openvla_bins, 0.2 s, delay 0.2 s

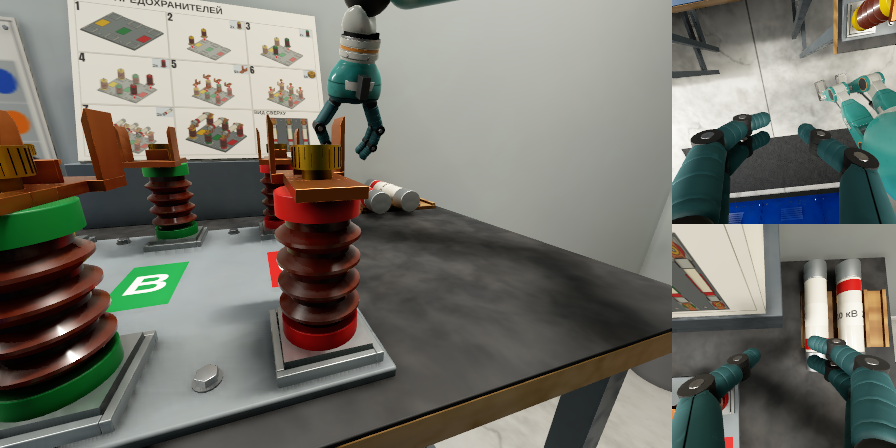R 19 -141 499, -10 76 64, 95 -11 28, 50, tips 0 -34 146, 12 33 146, -12 33 146. L -440 -57 -147, 0 96 29, 99 -3 10, 29, tips 0 24 146, 12 -22 146, -12 -23 147. Base. Camera 143, 0 -96 -29

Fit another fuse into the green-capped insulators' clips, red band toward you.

159 134 158 132 130 131 100 128 128 128 128 128 128 128 128 128 128 128 128 128 128 128 58 128 128 128 128 128 128 128 128 128 128 128 128
